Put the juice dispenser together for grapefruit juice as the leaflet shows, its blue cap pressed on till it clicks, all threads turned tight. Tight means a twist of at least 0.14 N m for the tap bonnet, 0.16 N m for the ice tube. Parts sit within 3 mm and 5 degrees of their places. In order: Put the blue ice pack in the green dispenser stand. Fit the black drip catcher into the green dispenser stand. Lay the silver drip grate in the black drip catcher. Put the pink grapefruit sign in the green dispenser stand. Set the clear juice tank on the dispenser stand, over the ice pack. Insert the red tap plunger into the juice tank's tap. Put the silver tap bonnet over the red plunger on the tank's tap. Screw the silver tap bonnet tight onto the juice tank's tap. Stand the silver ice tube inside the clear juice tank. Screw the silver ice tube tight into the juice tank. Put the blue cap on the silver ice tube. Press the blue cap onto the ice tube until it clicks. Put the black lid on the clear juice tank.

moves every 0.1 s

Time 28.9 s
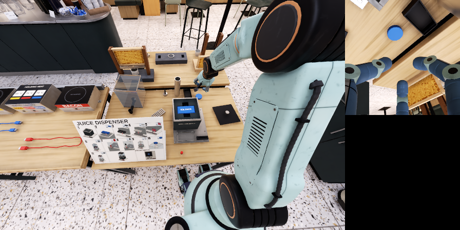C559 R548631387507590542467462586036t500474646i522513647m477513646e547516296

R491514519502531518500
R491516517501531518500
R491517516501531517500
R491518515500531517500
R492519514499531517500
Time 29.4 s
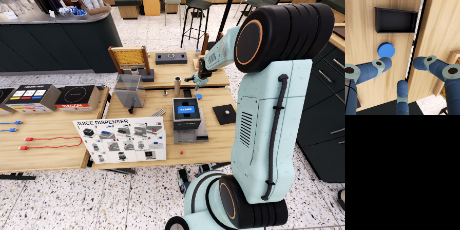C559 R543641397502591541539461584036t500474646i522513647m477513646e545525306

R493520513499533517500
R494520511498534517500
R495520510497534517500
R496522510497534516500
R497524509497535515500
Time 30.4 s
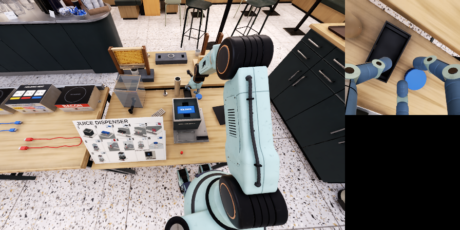C559 R539661406498594533600500508036t500474646i522513647m477513646e544543321

hold
hold
hold
R500504499500499500500
R500509499
R500517499500499501500
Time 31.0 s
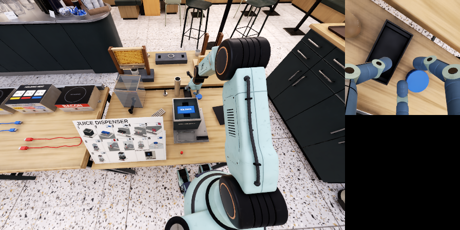C559 R539663405497594533600500509036t500474646i522513647m477513646e544544322

R500522500
R500523502
R499520505
R499515504
R500508502
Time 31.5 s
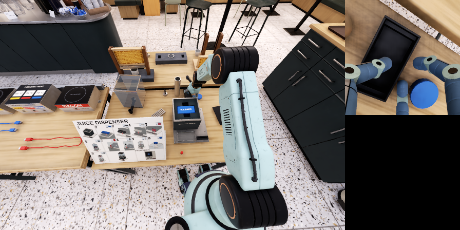C559 R538674407496594533600501509036t500474646i522513647m477513646e544552326

hold
R500501500
Rt500505500i496498500m504498500
hold
Rt500505500i495498500m504498500
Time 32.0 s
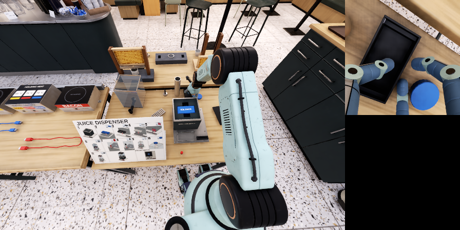C559 R538675407496594533600501509029t500478646i519511647m480511646e544552327

Rt500505500i495497500m504498500
Rt500505500i496497500m504498500
Rt500505500i495497500m504498500
Rt500505500i495497500m504498500
Rt500505500i495497500m504498500
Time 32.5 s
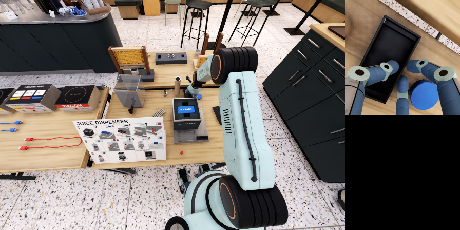C559 R538675407496594533600501509016t500485647i514508647m485509647e544552327

Rt500505500i495497500m504497500
Rt500505500i495497500m504497500
Rt500505500i495497499m504497500
Rt500499500i499499499m505498500
Rm505497500
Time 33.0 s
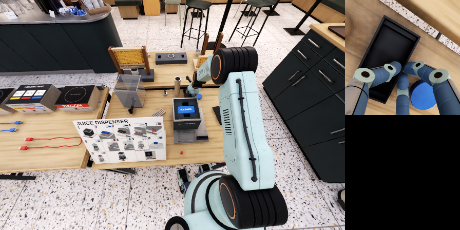C559 R538675407496594533600501509006t500489647i509506647m491506647e544552327

Rm505497499
Rt500502499i499499499
Rt500510495i489494494m510494493
Rt500518491i480489487m519489486
Rt500522486i475485480m524485479
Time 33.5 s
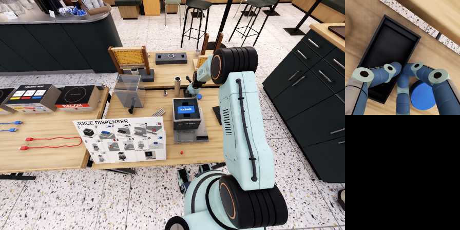C559 R538675407496594533600501509000t500490646i506504645m495504646e544552327

R500499500t500521487
R500497500i477486481
R500494500
R500489500
R500484500
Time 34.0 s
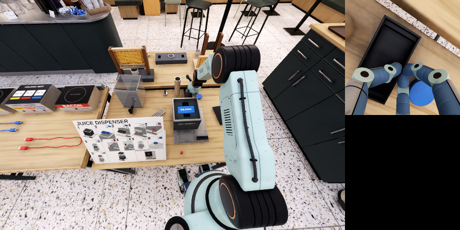C559 R538671407496594533600501509000t500491646i506504645m495504645e544551326

R500484500
R500488500
hold
R500499500
hold
hold
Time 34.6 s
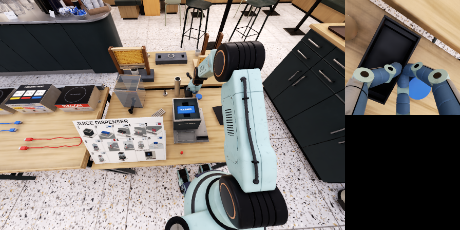C559 R538667407496594533600501509000t500491646i506504645m495504645e544547324

R502496500500498500500
R504491499500496499500
R506483498500492496500
R507476497500487493500
R507467494499479490500
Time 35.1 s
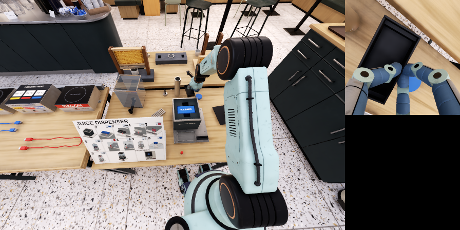C559 R541660406498594533598495522000t500491646i506504645m495504645e545543321

R507460491498472488500
R506458489498469487500
R505461487498470487500
R502463485497471487500
R500465483497471487500
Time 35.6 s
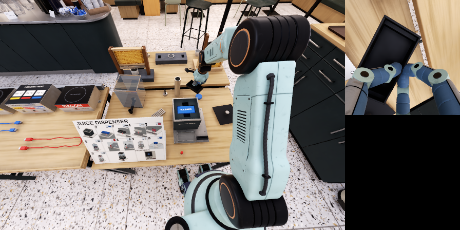C559 R544639400503595530568476569000t500491646i506504645m495504645e546529310

R498468479497471488500
R496470475496471488500
R493472471496471488500
R491475468496471489500
R490479465495472489500
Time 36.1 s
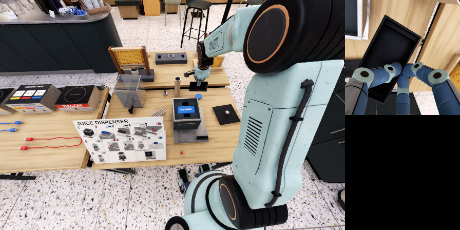C559 R541623386508596527516472595000t500491646i506504645m495504645e544516296

R488482462495472489500
R487487461495472490500
R486491460494471490500
R486495461494471490500
R486498462494471490500
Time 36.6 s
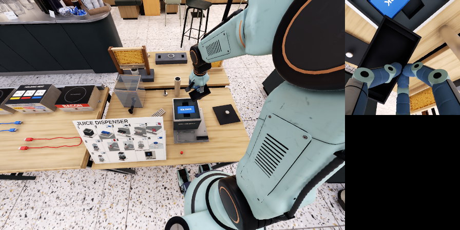C559 R535617366513596525465481592000t500491646i506504645m495504645e543507279

R486501462494471490500
R486504462493470490500
R487506463493471490500
R487509463493472491500
R487511462492471491500
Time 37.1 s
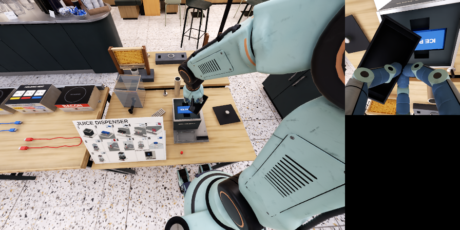C559 R527619344519596522416504555000t500491646i506504645m495504645e543504269

R487513462492472491500
R487515462492472491500
R487517461491472491500
R487518461490473491500
R487520461489472491500
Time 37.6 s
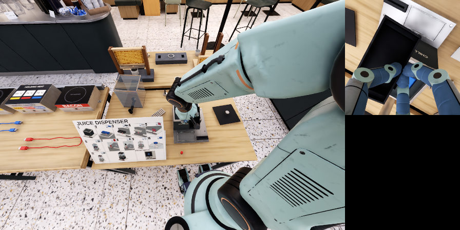C559 R520627322525595519403525502000t500491646i506504645m495504645e542503266

R489522463489472491500
R490524465489472491500
R492525470488473492500
R494525474488472493500
R497525481488472493500
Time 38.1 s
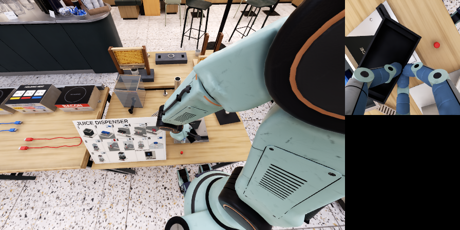C559 R515640305532594514422534448000t500491646i506504645m495504645e532506272

R500526487488472493500
R503526496488472494500
R506526502488471494500
R509526508488470495500
R511527512488470496500
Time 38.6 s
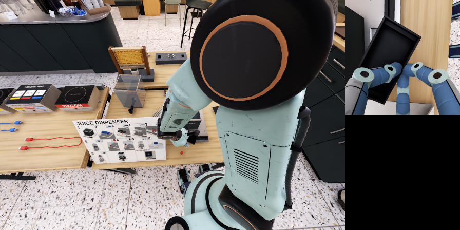C559 R518655303536593511466524409000t500491646i506504645m495504645e520515283

R512526514490473496500
R511524515491476496500
R508520512494483497500
R505516509497489499500
R503511505498494500500
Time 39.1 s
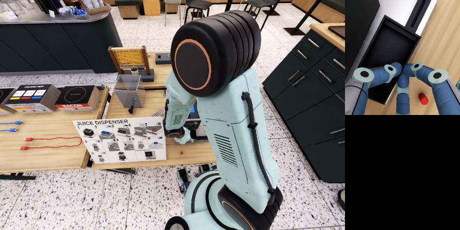C559 R523667310537592511505510401000t500491646i506504645m495504645e515524295

R502506502
R500502500
R499501500501500500500
hold
hold
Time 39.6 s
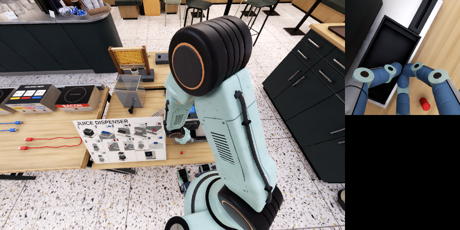C559 R523669310537592511506510401000t500491646i506504645m495504645e514526296

R501501501
R501503501
R500504501
R499503500
R498502498
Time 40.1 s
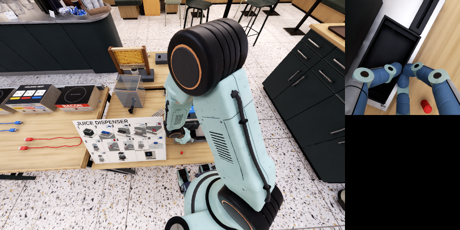C559 R523670311537592511506510401000t500491646i506504645m495504645e513527297

R497501496
R498502498498500500500
R500503501496500501500
R501503503494500502500m523486481
R502503503494500502500
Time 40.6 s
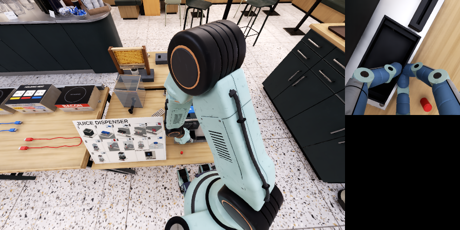C559 R523672310536593508506506400000t500491646i505504645m495504645e514528298

R501502502496500501500
R500502501
hold
hold
hold
